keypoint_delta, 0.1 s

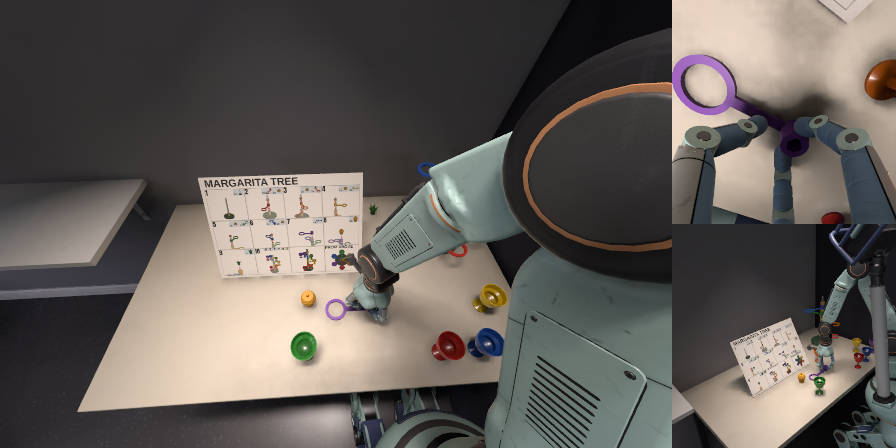R 88 637 225, 0 100 0, 100 0 6, 29, tips 0 -27 147, 18 9 147, -18 9 147. Base. Camera 666, 0 79 62, 100 0 0

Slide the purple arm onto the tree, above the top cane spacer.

R500491500515500501485500499i486500494m514499494 B500500500
